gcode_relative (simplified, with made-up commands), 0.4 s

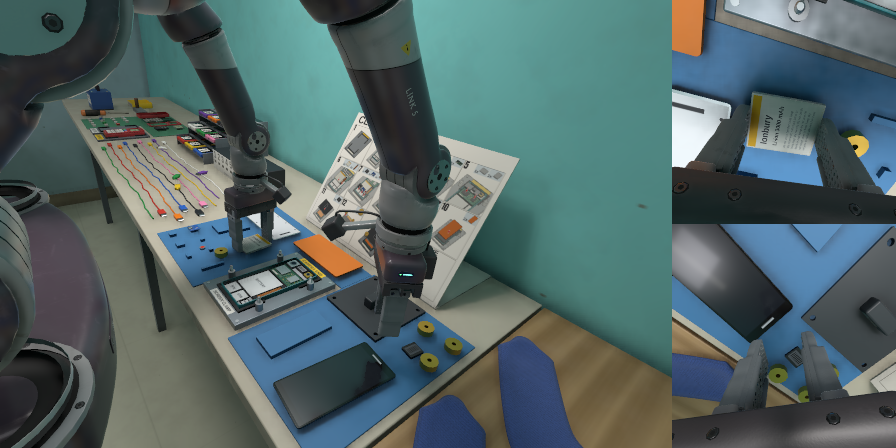R 463 -191 75, 0 0 -100, 61 79 0, 34. L 444 188 21, 0 0 -100, -100 -9 0, 63. Base. Camera 137 -439 421, 58 67 -46, 78 -62 8

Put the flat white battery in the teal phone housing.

T1 G91 G1 X28.3 Y-8.6 Z-3.6 A0.1 B0.3 C-36.4 S34.0
T2 G91 G1 X-0.4 Y-1.3 Z3.6 A0.0 B0.0 C0.0 S59.3
